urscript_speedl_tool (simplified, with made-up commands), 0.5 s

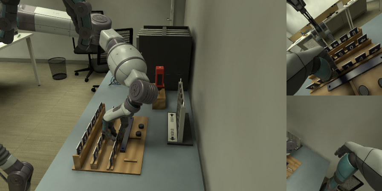R -170 94 397, 0 100 0, 100 0 -8, 119, tips 21 -14 152, 30 130 154, 6 130 155. L -111 602 769, 1 100 1, 100 -1 -10, 2, tips 21 -46 154, 30 -68 156, 6 -70 155. Base. Camera 1433, 0 47 88, 100 0 0

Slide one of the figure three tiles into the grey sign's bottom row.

right: speedl(in_tool([0.000, 0.000, 0.000, 0.00, 0.00, 0.00]), a=5)
right: rq_move(0)
right: set_thumb([0.000, 0.000, 0.000])
right: set_index([0.000, 0.000, 0.000])
right: set_middle([0.000, 0.000, 0.000])
left: speedl(in_tool([-0.001, 0.001, -0.047, 0.00, 0.00, 0.00]), a=5)
left: rq_move(255)
left: set_thumb([0.004, -0.025, -0.010])
left: set_index([-0.001, 0.015, -0.008])
left: set_middle([0.000, 0.005, -0.003])
set_base([0.000, 0.000, 0.000])
